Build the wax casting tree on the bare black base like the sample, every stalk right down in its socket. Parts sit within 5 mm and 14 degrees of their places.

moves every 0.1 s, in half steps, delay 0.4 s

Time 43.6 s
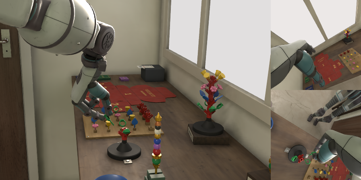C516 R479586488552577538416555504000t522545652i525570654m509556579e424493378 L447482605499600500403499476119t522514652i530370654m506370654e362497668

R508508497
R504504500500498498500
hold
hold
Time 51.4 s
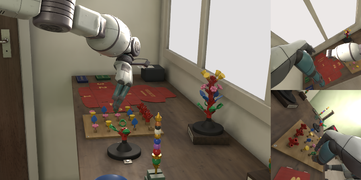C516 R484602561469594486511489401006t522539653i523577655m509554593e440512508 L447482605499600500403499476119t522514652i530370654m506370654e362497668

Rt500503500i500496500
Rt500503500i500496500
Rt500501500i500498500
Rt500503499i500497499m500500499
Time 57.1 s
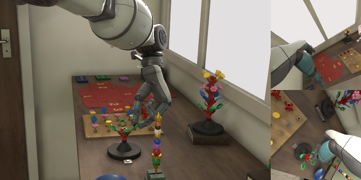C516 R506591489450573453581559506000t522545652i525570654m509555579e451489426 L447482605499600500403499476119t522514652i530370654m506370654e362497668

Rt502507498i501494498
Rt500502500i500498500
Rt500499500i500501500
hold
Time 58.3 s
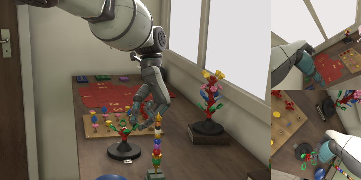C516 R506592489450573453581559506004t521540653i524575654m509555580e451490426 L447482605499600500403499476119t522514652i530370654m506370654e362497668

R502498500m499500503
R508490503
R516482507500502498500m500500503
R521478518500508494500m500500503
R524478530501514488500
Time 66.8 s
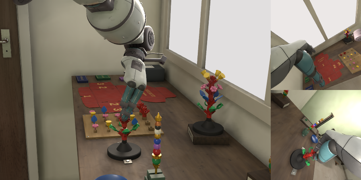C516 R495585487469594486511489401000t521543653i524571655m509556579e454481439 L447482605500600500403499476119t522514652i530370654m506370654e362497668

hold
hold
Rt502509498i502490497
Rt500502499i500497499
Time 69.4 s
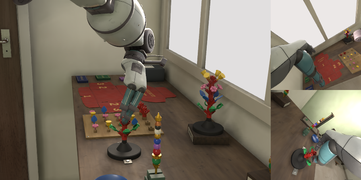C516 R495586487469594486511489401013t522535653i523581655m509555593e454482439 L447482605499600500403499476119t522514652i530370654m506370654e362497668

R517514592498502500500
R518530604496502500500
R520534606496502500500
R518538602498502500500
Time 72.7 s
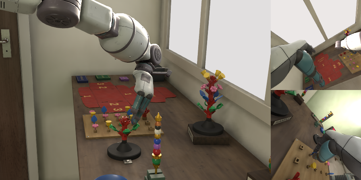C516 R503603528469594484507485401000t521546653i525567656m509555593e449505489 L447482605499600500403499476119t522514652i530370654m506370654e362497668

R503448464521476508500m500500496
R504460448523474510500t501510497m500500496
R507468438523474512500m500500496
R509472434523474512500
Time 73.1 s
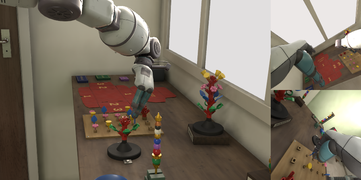C516 R503595528469594487513491401000t521546653i525564655m509555588e453495479 L447482605500600500403499476119t522514652i530370654m506370654e362496668

R509478434523474514500m500500496
R509480434523474514500
R509484432521474514500
R509484432521474516500m500501498
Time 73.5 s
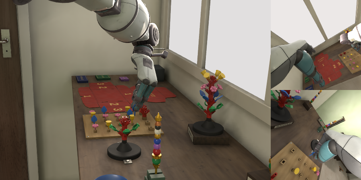C516 R504587517464593496532508406000t521546652i526564655m509555583e455485457 L447482605500600500403499476119t522514652i530370654m506370654e362497668

R509486432521474518500
R509488432519474517500
R509488434519474517500
R509488438517476517500
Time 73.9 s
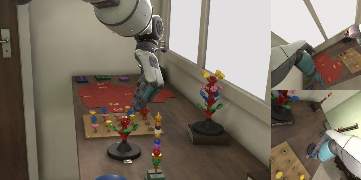C516 R505583503456590502548526416000t521546652i526564655m509555580e454481437 L447482605500600500403499476119t522514652i530370654m506370654e362497668

R508490440515478517500e487496455
R506492450511482515500
R503496462509486511500
R497500480506490506500
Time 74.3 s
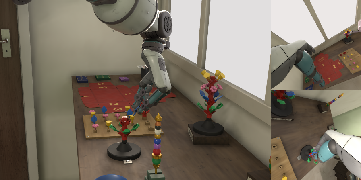C516 R506580490444583504558543431000t521546652i526564655m509556579e450481423 L447482605500600500403499476119t522514652i530370654m506370654e362497668

R495506492t502511497
R496506502500498502500
hold
hold
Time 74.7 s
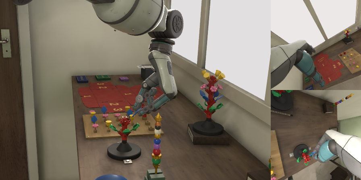C516 R507578480436577503562554443000t521546652i526564655m509556579e448481417 L447482605500600500403499476119t522514652i530370654m506370654e362497668

hold
hold
R498504502496498498500
R496506504492496495500
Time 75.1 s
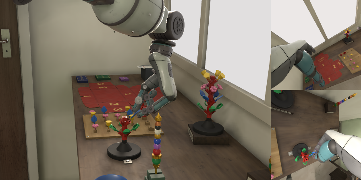C516 R506579480435576502562555444000t522547653i526564655m509556579e448482417 L447482605499600500403499476119t522514652i530370654m506370654e362497668

R494508506
R494508506
R494508502
R496506502
R498504502
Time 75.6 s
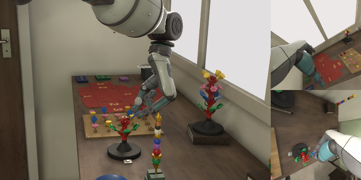C516 R506580480436577498564552443000t522547653i526564655m509556579e449481418 L447482605499600500403499476119t522514652i530370654m506370654e362497668

R498504502
R498506502
R496508502
R496508504
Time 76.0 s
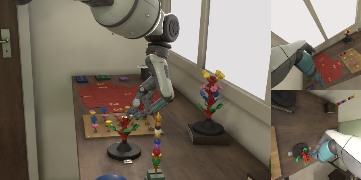C516 R505582481436577498564551443000t522547653i526564655m509556579e449482418 L447482605499600500403499476119t522514652i530370654m506370654e362497668

R496508504
hold
hold
hold
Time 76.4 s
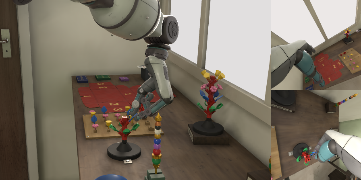C516 R504583481436577498564552443000t522547653i526564655m509556579e449483418 L447482605499600500403499476119t522514652i530370654m506370654e362497668

hold
hold
Rt503510497
hold
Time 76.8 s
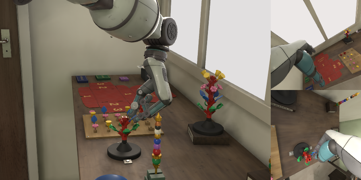C516 R504584482436577498564552443000t522547653i526564655m509556579e449483419 L447482605499600500403499476119t522514652i530370654m506370654e362497668

hold
hold
hold
hold
hold
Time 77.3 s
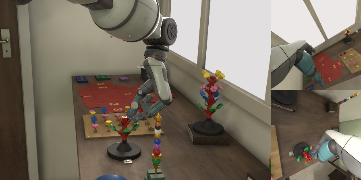C516 R504584482436577498564552443000t522547653i526564655m509556579e449483419 L447482605499600500403499476119t522514652i530370654m506370654e362497668

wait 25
Rt502505498i501495498
Rt501500500i500499500
Rt500499500i500501500
hold
Rt500499500i500501499
Rt500499500
Rt500495500i499505500m500500501
Rt500492500i498511500m500499506
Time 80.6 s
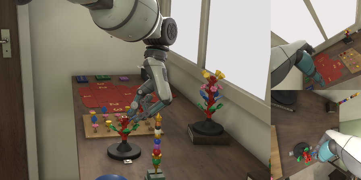C516 R504584482436577498564552443000t522545653i526566655m509556579e449483419 L447482605499600500403499476119t522514652i530370654m506370654e362497668

Rt500494500i498509500m500498509
Rt500498500m500497506
Rt500501500m500498505
Rt500502500m500499504
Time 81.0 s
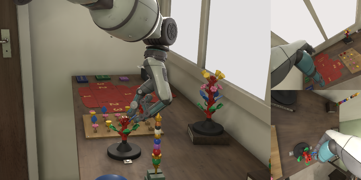C516 R504584482436577498564552443000t522542653i525569655m509556579e449483419 L447482605499600500403499476119t522514652i530370654m506370654e362497668

R502496498m500500503
R508488495m500500503
R515474489500502498500m500501502
R521458486498504496500
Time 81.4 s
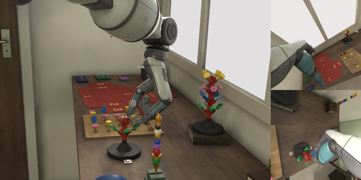C516 R504584482436577498564552443006t522539653i524576654m509553588e449483419 L447482605499600500403499476119t522514652i530370654m506370654e362497668

R519438487495510492500m499501502
R508416495491516489500m499501501
R489410515489520487500e494444496
R465424543489520485500e497446508
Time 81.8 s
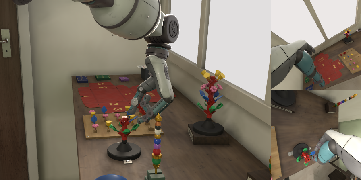C516 R506580480437578499564551442005t522540653i524576654m509553591e449481417 L447482605499600500403499476119t522514652i530370654m506370654e362497668

R445446568487520485500
R436466581485522487500
R431482587485522489500
R431490589485522489500
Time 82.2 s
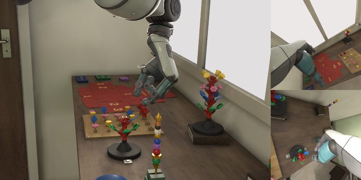C516 R506564481444583501560542432005t522540653i524576655m508554593e447470416 L447482605499600500403499476119t522514652i530370654m506370654e362497668

R431494591485522489500
R429500591485522491500e518486584
R429508589485522491500e514468601
R431516589483522491500e512474609
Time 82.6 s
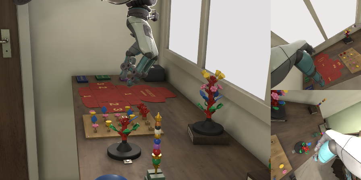C516 R493557498454589501553528420005t522540653i524576655m508554593e450466425 L447482605499600500403499476119t522514652i530370654m506370654e362497668

R438532584483522491500e512502607
R442554576482522493500e510530603
R453572563482522493500
R469586546482522493500
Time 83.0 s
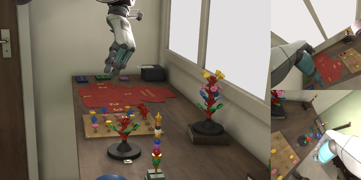C516 R479558516461592498540515410005t522540653i524576655m508554593e453461445 L447482605499600500403499476119t522514652i530370654m506370654e362496668

R480602525482522493500
R491604511484520493500
R500596504486518495500
R500588500486516495500
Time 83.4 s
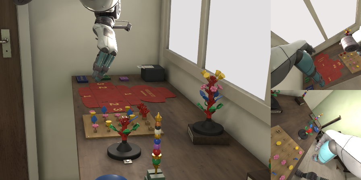C516 R468570531467594492526501403005t522540653i524576654m508554593e455470466 L447481605500600500403500476119t522514652i530370654m506370654e362496668

R500572500490512497500
R500558502496506498500e495550518
R502542500e498538506
R498532500
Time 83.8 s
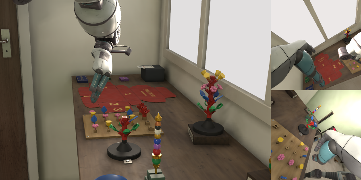C516 R467591533469594486511489401005t522540653i524576655m508554593e454486477 L447482605499600500403499476119t522514652i530370654m506370654e362497668

R500518498
hold
hold
hold
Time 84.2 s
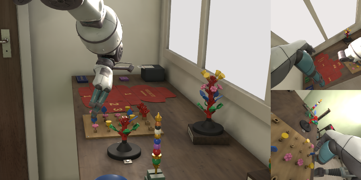C516 R467602533469594484507485401005t522540653i524576655m508554593e453494479 L447482605499600500403499476119t522514652i530370654m506370654e362497668

Rt500502500i500498500
Rt500504500i501497500
hold
Rt499503500i500496500
Rt500503500
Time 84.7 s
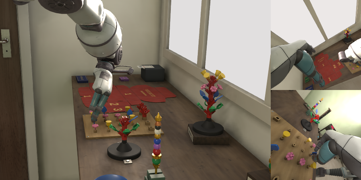C516 R467604533469594484507486401005t522540653i524576655m508554593e453495479 L447482605499600500403499476119t522514652i530370654m506370654e362497668

Rt500503500i500497500
Rt500503500i500496500
Rt500503500
Rt500503500i501496500
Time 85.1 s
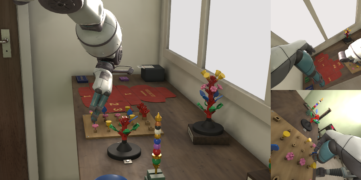C516 R467604533469594484507486401000t521544653i524572655m508554593e453495479 L447482605499600500403499476119t522514652i530370654m506370654e362497668

Rt500504500i501496500
Rt500501499i500498499
Rt501505498i501494498m501500498
Rt501510496i501490496m501500496
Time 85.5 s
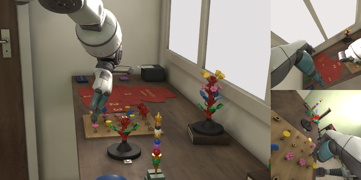C516 R467604533469594484507486401000t522547653i524569655m508554593e453495479 L447482605499600500403499476119t522514652i530370654m506370654e362497668

Ri502490496
R500494500t501510497m500500496
R500484500m500500496
R500476500500506500500m500500496
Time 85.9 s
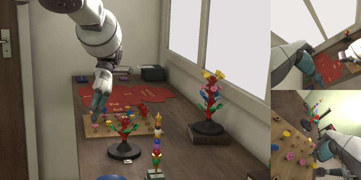C516 R467604533469594484507486401000t522548653i525567655m509554591e453495479 L447482605499600500403499476119t522514652i530370654m506370654e362497668

R500474498504516500500m500500496
R503474492508526501500
R505474486510532501500m500500496
R507478482512536503500
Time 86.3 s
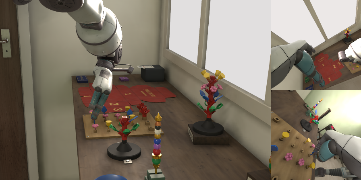C516 R467601533469594485506486401000t522549652i525567654m509554586e453493478 L447482605500600500403499476119t522514652i530370654m506370654e362497668

R508482479512536501500
R508482475512536499500m500501498
R508482475512536499500
R508484475512538499500
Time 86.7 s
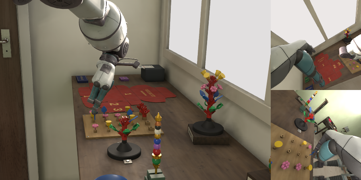C516 R467596531467594498484493402000t522549652i525567654m509554581e455492469 L447482605500600500403499476119t522514652i530370654m506370654e362497668

R508486475512538499500
R508488473512538497500e495490427
R508488475510536495500
R508488475510536495500
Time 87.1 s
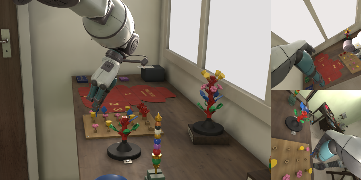C516 R469592527470594515459501409000t522549652i525567654m509555579e455491454 L447482605500600500403499476119t522514652i530370654m506370654e362497668

R506488474510536495500
R506488472510536495500
R508488475511536493500
R506490474509538493500
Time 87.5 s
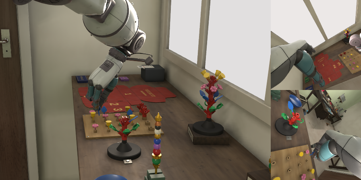C516 R471590522480593529436510423000t522549652i525567654m509555579e454489439 L447482605500600500403499476119t522514652i530370654m506370654e362497668

R506490474509538493500
R506490474509536493500
R506490474509536491500
R504490476507536490500
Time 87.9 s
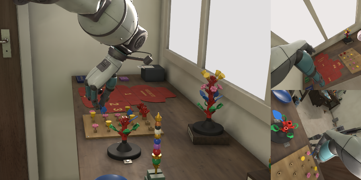C516 R473587517494592539419518444000t522549652i525567654m509555579e450488424 L447482605500600500403499476119t522514652i530370654m506370654e362497668

R504492476505536490500e476486442
R506492476505536490500e476484446
R506490476505536488500
R506488478505536488500
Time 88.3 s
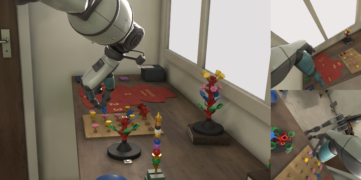C516 R475585512511589543409527468000t522549652i525567654m509555579e445487410 L447482605500600500403499476119t522514652i530370654m506370654e362497668

R504492478503536488500
R506492478501538490500
R506490478501538490500
R505492480501536488500
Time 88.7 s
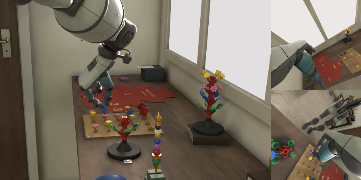C516 R477583508530586541407535494000t522549652i525567654m509555579e440484399 L447482605500600500403499476119t522514652i530370654m506370654e362497668

R505492480499536488500
R507492481499536488500
R507492481499536488500t502509497m500501499e487478483
R507494481497536490500
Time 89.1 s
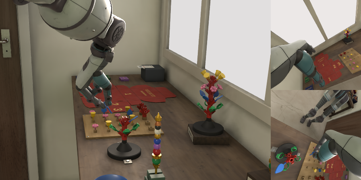C516 R479581503547583531412542520000t522549652i525567654m509555579e435481391 L447482605499600500403499476119t522514652i530370654m506370654e362497668

R509492483497536490500
R507494484497532490500
R507496486497526492500
R507500488496520496500
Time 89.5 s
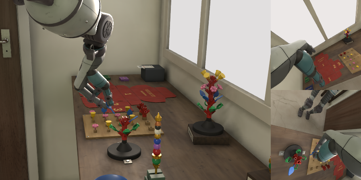C516 R481579498560579516424550541000t522549652i525567654m509556579e433477387 L447482605499600500403499476119t522514652i530370654m506370654e362497668

R509506491496514498500
R506508494498508498500
hold
hold
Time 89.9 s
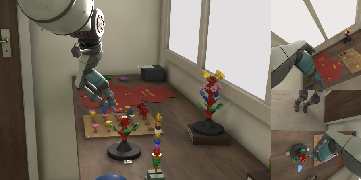C516 R483578494566575502436555554000t522549652i525567654m509556578e432476387 L447482605499600500403499476119t522514652i530370654m506370654e362497668

hold
R500500500
R502504500498498502500
R506506500498498504500
R506508498
R506508498
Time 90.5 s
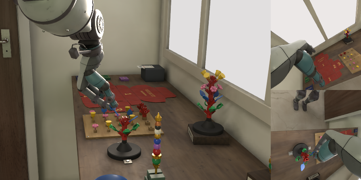C516 R484579494567575499438556556000t522549652i525567654m509556578e432476387 L447482605500600500403499476119t522514652i530370654m506370654e362497668

R504506496
R504504496
hold
R502506498
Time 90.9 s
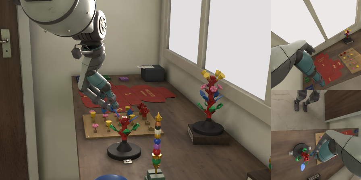C516 R485581493565576498437555554000t522549652i525567654m509556578e433477388 L447482605499600500403499476119t522514652i530370654m506370654e362497668

R504506498
R504508498e502498504
R506508496e502496504
R504506496
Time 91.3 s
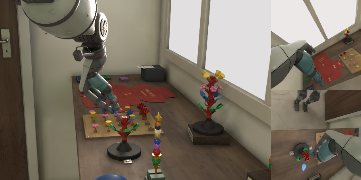C516 R486581493565576499437555555000t522549652i525567654m509556578e433477388 L447482605500600500403499476119t522514652i530370654m506370654e362497668

hold
R500500500
hold
hold
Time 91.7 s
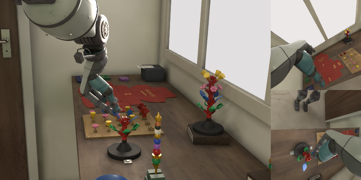C516 R487583492565576498437555554000t522549652i525567654m509556578e433477388 L447482605500600500403500476119t522514652i530370654m506370654e362497668

hold
hold
Rt502508497i501492497
Rt501503499i500497499
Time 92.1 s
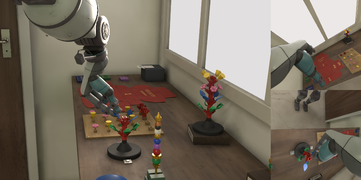C516 R487583492565576498437555554000t522549652i525567654m509556578e433477388 L447482605499600500403499476119t522514652i530370654m506370654e362497668

Rt500499500i500501500
hold
Rt500499500
Rt500499500i500501500
Rt500498500i500502500
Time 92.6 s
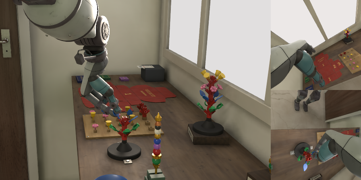C516 R487583492565576498437555554000t522548652i525568654m509556578e433477388 L447482605499600500403499476119t522514652i530370654m506370654e362497668

Rt500494500i499506500m500499503
Ri499506500m500498508
Rm500497506
Rt500497501m500499507
